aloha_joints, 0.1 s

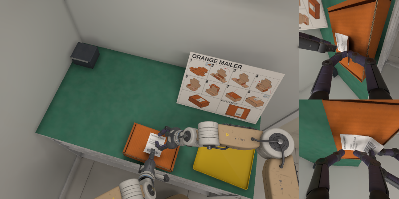R joints 97 31 -100 97 -51 -6 15, 509 -119 915, 37 40 -84, -76 65 -2, 21, tips 0 -19 146, 0 18 147. L joints 81 2 -90 96 -60 -49 129, 460 -65 900, 61 -39 -69, -52 46 -72, 0, tips 0 3 144, 0 -7 145. Torso joints 467. Base. Camera 297 14 1896, 38 -16 -91, -38 -93 0
[1.415, 0.039, -1.567, 1.684, -1.039, -0.854, 2.247, 0.00, 0.000, 0.003, 0.144, 0.000, -0.007, 0.145, 1.701, 0.549, -1.753, 1.689, -0.888, -0.112, 0.261, 0.16, 0.000, -0.019, 0.146, 0.000, 0.018, 0.147, 0.467, 0.000, 0.000, 0.000]

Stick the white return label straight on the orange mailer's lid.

[1.412, 0.040, -1.570, 1.685, -1.033, -0.856, 2.243, 0.00, 0.000, -0.022, 0.127, 0.000, 0.035, 0.111, 1.657, 0.532, -1.759, 1.645, -0.851, -0.111, 0.230, 0.17, 0.000, -0.019, 0.147, 0.000, 0.019, 0.147, 0.467, 0.000, 0.000, 0.000]
